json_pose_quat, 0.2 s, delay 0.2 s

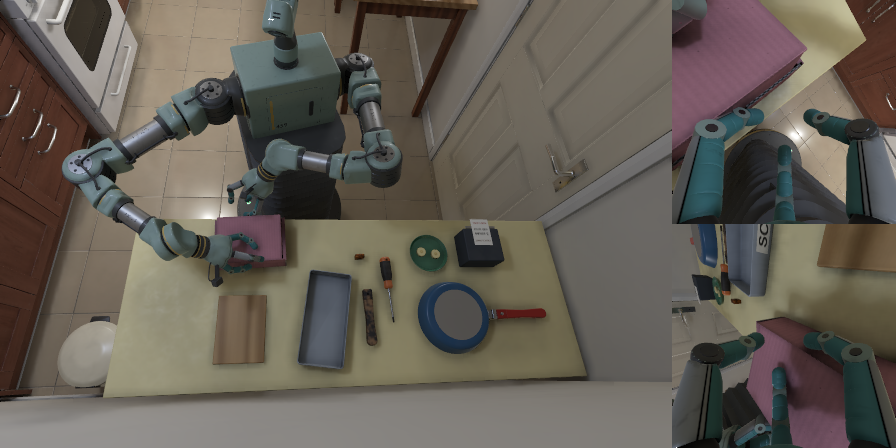R 454 -237 83, 18 73 -66, -56 -48 -68, 49, tips 0 -34 147, 29 17 147, -29 9 145. L 272 -224 73, 6 -57 -82, -37 -77 52, 52, tips 0 34 146, 30 -17 147, -30 -17 147. Base. Camera 805 -213 1079, -35 22 -91, 34 94 10
{"right": {"position": [0.454, -0.237, 0.083], "rotation": [0.409, -0.859, 0.306, 0.039], "gripper": 0.049, "thumb": [0.000, -0.034, 0.147], "index": [0.029, 0.017, 0.147], "middle": [-0.029, 0.009, 0.145]}, "left": {"position": [0.272, -0.224, 0.073], "rotation": [0.290, 0.938, -0.171, 0.086], "gripper": 0.052, "thumb": [0.000, 0.034, 0.146], "index": [0.030, -0.017, 0.147], "middle": [-0.030, -0.017, 0.147]}, "base": [0.000, 0.000, 0.000]}

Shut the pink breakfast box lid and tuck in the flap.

{"right": {"position": [0.450, -0.240, 0.078], "rotation": [0.404, -0.862, 0.304, 0.040], "gripper": 0.064, "middle": [-0.034, 0.040, 0.147]}, "left": {"position": [0.264, -0.224, 0.079], "rotation": [0.290, 0.937, -0.172, 0.086], "gripper": 0.054, "thumb": [0.000, 0.033, 0.146], "index": [0.033, -0.018, 0.147], "middle": [-0.030, -0.016, 0.147]}}
